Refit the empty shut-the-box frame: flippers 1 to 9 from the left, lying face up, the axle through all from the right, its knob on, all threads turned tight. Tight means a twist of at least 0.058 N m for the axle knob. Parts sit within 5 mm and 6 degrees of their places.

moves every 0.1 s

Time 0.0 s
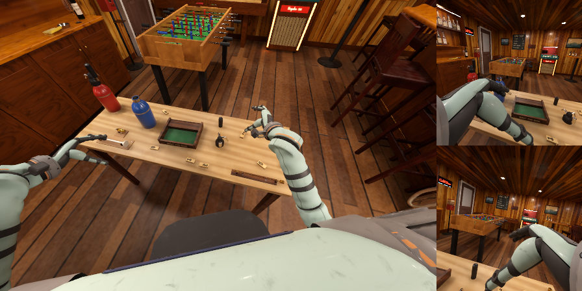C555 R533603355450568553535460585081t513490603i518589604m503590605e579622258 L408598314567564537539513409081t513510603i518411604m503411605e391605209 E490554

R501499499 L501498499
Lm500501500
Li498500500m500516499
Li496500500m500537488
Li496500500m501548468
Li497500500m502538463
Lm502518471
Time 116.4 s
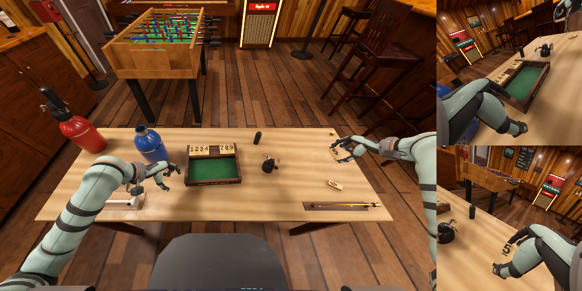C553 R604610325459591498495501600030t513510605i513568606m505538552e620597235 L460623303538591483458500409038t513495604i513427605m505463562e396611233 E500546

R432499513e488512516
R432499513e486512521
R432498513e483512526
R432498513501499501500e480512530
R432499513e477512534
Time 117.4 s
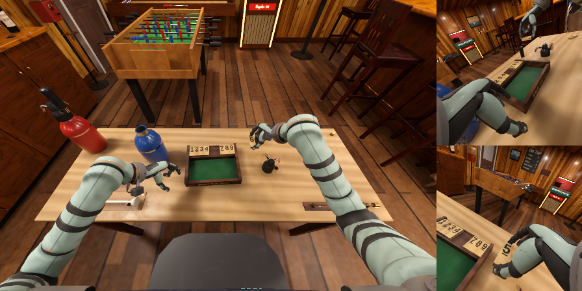C553 R530610339458591497494501600030t513510605i513568606m505538552e594608266 L460623303538591483458500409038t513495604i513427605m505463562e396612232 E500546

R433500513501499500500
R435506513
R440514511
R451524509
R462532507
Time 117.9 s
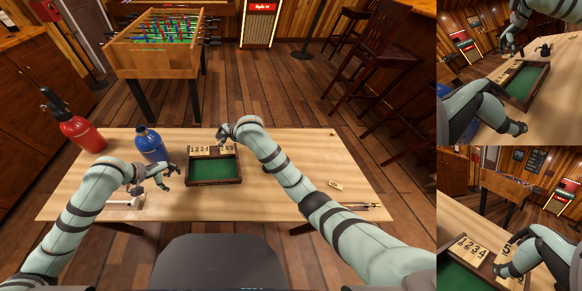C553 R498619345459591497493500600030t513510605i513568606m505538552e571609277 L460623303538591483458500409038t513495604i513427605m505463562e397611232 E500546

R476533504
R488529501
R496519500
R500509500
R501503500
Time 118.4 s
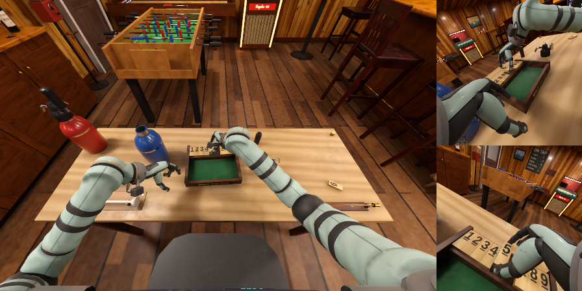C553 R493630346458591497493500600030t513510605i513568606m505538552e566611275 L460623303538591483458500409038t513495604i513427605m505463562e397612232 E500546

Rt502512499
hold
hold
hold
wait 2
R502498499
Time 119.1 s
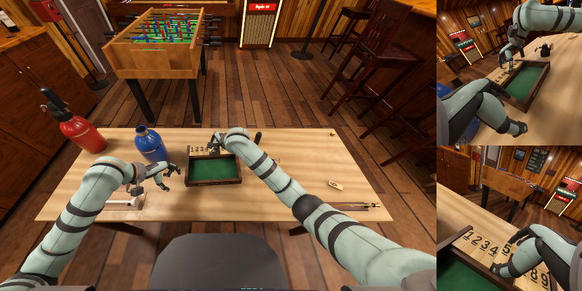C553 R493630346459591497493500600030t514510605i513568606m505538552e566611275 L460623303538591483458500409038t513495604i513427605m505463562e397612232 E500546

hold
hold
R501499499
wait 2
R501500499500499500500t500512498
R501503499
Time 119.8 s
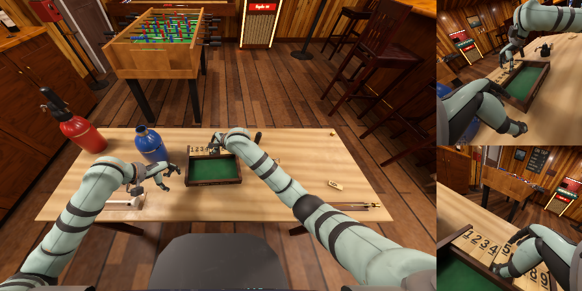C553 R494631346459591497492500600030t514511605i513568606m505538552e567611275 L460623303538591483458500409038t513495604i513427605m505463562e397612232 E500546

R501505499
R501507499500500501500
R501506499500499501500
R500503498
R499501498
